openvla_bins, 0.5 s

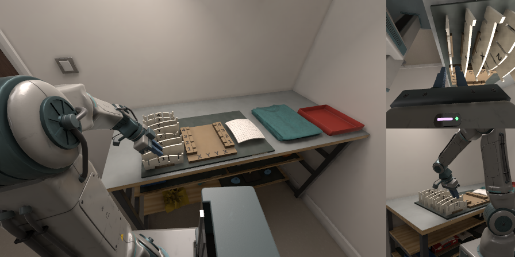R -143 95 628, 50 59 63, -24 -61 76, 22. Base. Head -93 39. Camera 593, 0 -77 -63

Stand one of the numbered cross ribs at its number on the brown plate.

132 131 134 130 131 126 52 128 128 128 128 128
